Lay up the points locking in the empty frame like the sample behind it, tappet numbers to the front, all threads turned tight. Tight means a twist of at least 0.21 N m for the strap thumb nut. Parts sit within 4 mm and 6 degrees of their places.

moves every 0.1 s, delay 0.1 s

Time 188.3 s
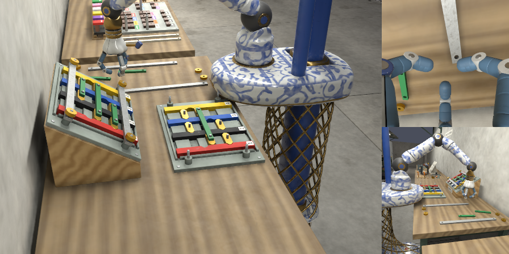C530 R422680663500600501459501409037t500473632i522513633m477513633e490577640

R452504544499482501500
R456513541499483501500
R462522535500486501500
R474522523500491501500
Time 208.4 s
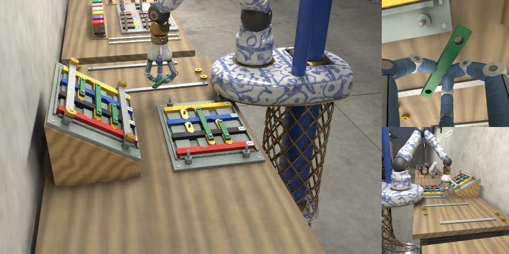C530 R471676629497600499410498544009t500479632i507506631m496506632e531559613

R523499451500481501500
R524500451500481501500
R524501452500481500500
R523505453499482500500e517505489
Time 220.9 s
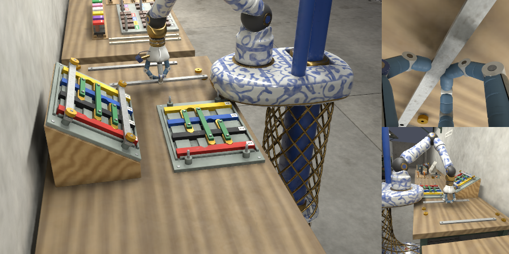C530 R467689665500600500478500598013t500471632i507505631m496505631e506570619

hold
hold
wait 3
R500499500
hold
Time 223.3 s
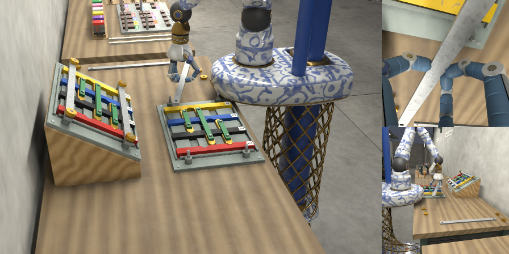C530 R488675624496600500400496501013t500471632i507505631m496505631e544550621

R505498449500487500500
R501499448499494500500e510513475
R498499447e508516472
R494500446e503519472
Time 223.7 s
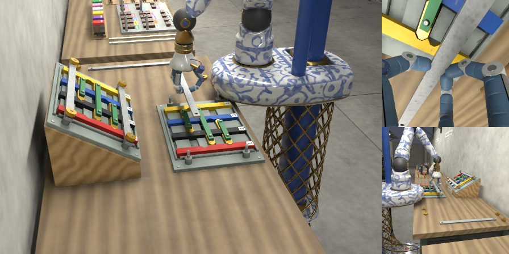C530 R490675601495600499402495483012t500471632i507505631m496504631e549555611

R490502447
R488506452
R487509459500501499500
R490507473
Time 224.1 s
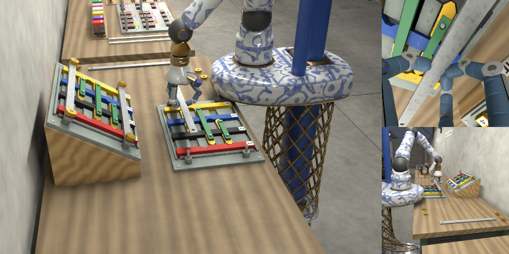C530 R486677579495600500402495482012t500471632i507505631m496504631e548565599

R494504487
R497500496
hold
R499498501499500500500
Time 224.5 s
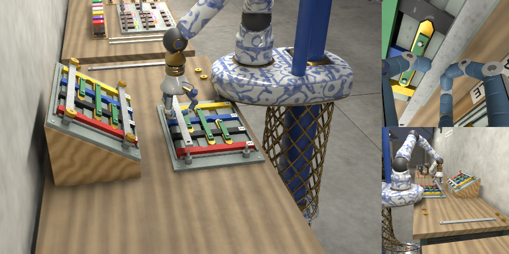C530 R483680573495600500402496483012t500471632i507505631m496504631e547567597

hold
hold
hold
hold
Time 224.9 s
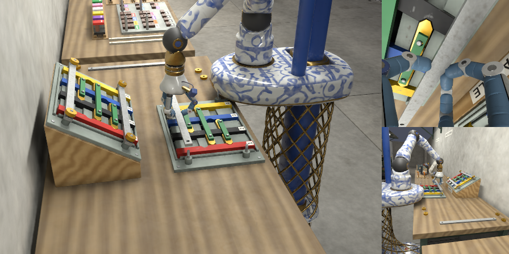C530 R483680573495600499402495483012t500471632i507505631m496504631e546567597

hold
R500497500
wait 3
R500499501
R500502502501500500500
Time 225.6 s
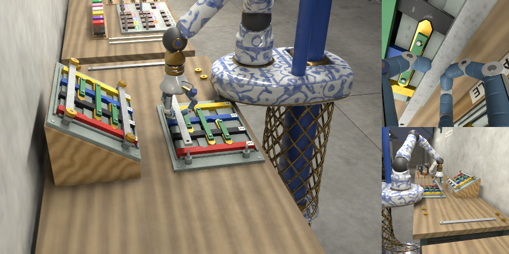C530 R483679573495600499402495483012t500471632i507505631m496504631e546567598

R500503502502500501500
R500503501
R501503501501500501500
R500504501
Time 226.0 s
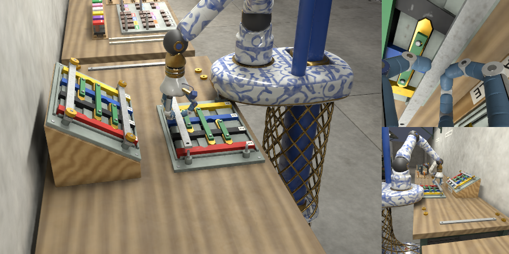C530 R483682574494600501402494483012t500471632i507505631m496504631e547569596

R500504501
R500503501501500500500
R500502502
R500501501
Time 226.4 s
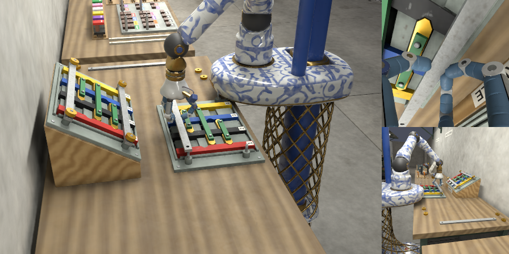C530 R483684574493600502402494483012t500471632i507505631m496504631e546570595

R499500500
R500500499
R501501498
R502501499
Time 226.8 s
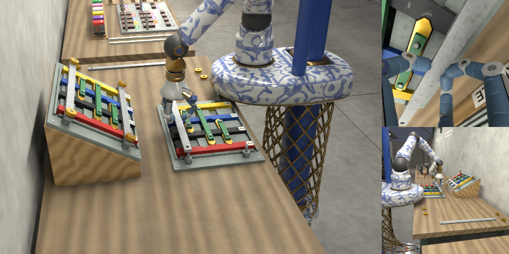C530 R483684574493600502402494483012t500471632i507505631m496504631e546570595

R502501500
R501502501
R500504501
R499506501500500499500
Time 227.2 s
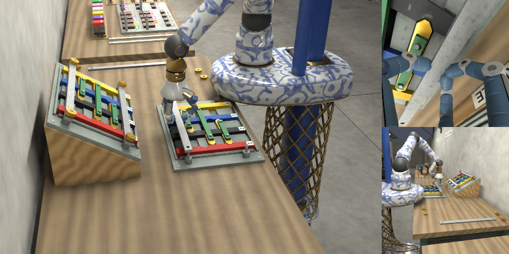C530 R483684574493600502402494483012t500471632i507505631m496504631e546570595

R499508501500500497500
R499509500501500495500i483490484
R499499500500500500500
R500497500500500501500
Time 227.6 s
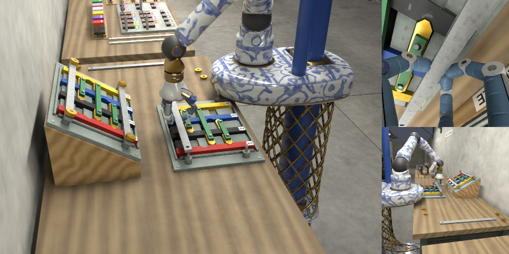C530 R483685574498600502401498483012t500472631i507504631m496504631e544571595

hold
R500498500500500500500
R500498500
hold
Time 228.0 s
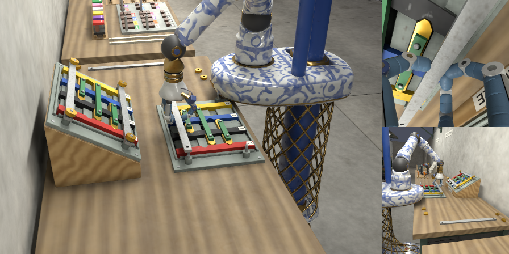C530 R483685574496600502402497483012t500471632i507505631m496504631e545570595

hold
R501498500
R502496499500499501500
R502497500
R501499502
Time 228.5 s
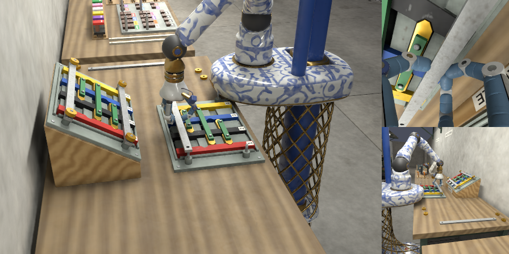C530 R483684574495600502402496482012t500471632i507505631m496504631e545570595

R499500501
R498500500
R499500499
R500500498
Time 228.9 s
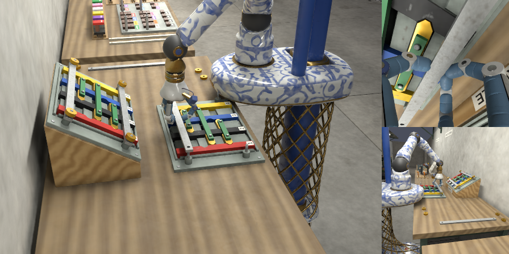C530 R483685574495600502402496482012t500471632i507505631m496504631e545570595

R501500498
R502500499
R503500501
R502500502
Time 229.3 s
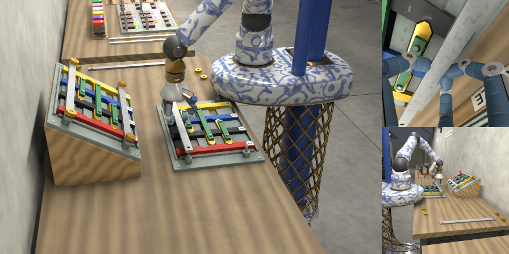C530 R483685573495600502402496482012t500471632i507505631m496504631e545570595

R500499503i483489483
hold
R499500503
R499502502
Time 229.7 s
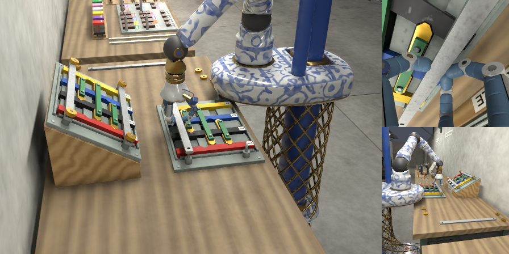C530 R483686573495600502402496482012t500472632i507505631m496504631e545570595

R499503501500500498500
R499504501501500495500t500514493
R499504502501500494500
R499504502501500494500
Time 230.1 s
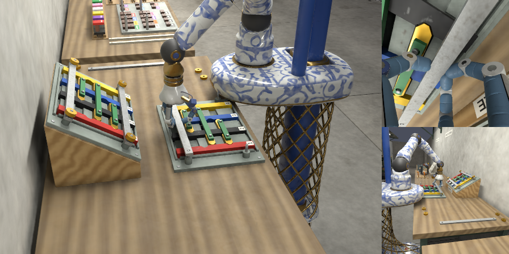C530 R483688573500600503402500482012t500471632i507505631m496504631e543572594

R499503502501500495500
hold
hold
hold
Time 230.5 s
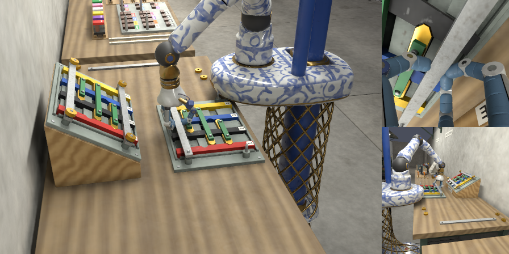C530 R483689573505600504402505482012t500471632i507505631m496504631e539574593

R500499502t500512495i485491486m515490485
R500501502t500505498i493496495m507495494
Rt500500501i500500501m500500501
R500500502t500499501i501500500m499500500
R500498501t500500502i501501500m498501500
R501496501t500499503i501501499m498501499
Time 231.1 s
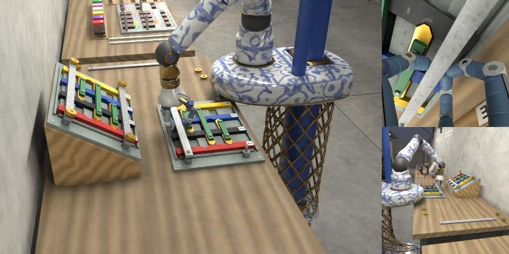C530 R483689574505600504402506482016t500469633i508505632m495505632e539574593

R502494501t500496506i504502499m496502499
R502492501t500492508i511506500m488505499
R502491501t500493505i516508501m481509499
R502492501t500495502i512507501m483508500
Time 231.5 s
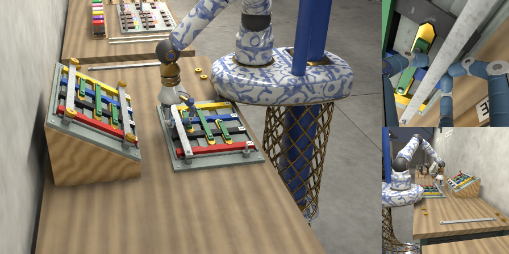C530 R484687574505600504402505482026t500465640i513508631m490508631e540573594

R502493500t500500498i507504501m491505501
R502494500t500502496m497501501
Rt500503496m500500501
Rt500504495
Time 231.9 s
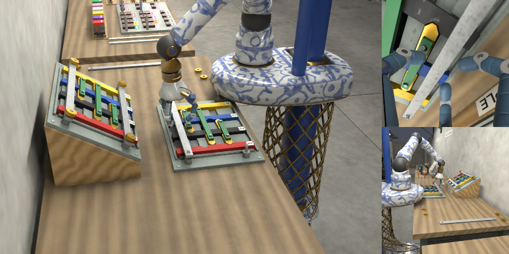C530 R485684574505600504402505482048t500462640i524514632m475515632e541571595

Rt500504495
Rt500504496
Rt500504497
R498502500498500503500t500504499
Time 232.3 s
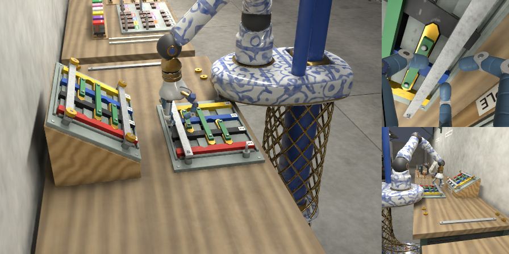C530 R485684574505600504402506482044t500468633i525515632m475515632e541571595

R497504500497500506500
R497505500498500505500
R498505499
R498504499
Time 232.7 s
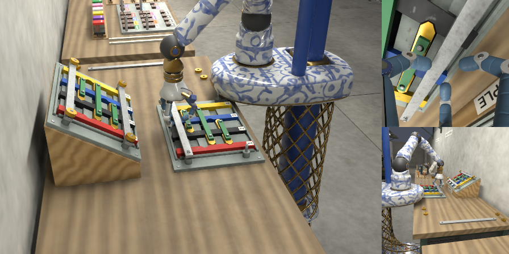C530 R484686574499600501402499482042t500471633i525515632m475515632e542570595

R498502500
R498501500
R498500500
R498500500
